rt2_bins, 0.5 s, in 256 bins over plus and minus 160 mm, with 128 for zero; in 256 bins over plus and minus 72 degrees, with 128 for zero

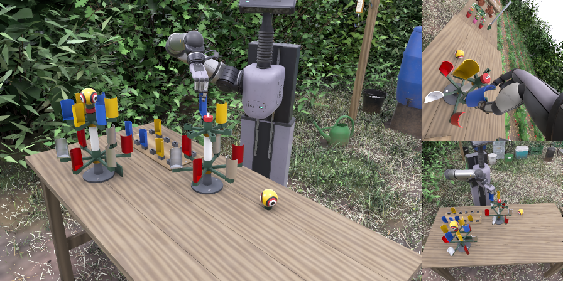R 484 -90 326, 0 -1 -100, 78 62 0, 24, tips 13 13 104, 12 62 105, 6 38 53, -8 36 47. Base. Camera 1550 430 686, -83 -38 -41, -42 91 2

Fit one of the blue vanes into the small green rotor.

0 126 131 113 128 128 123 226 128 128 128 128 128 128 128 128 128 128 128 128 128 128 128
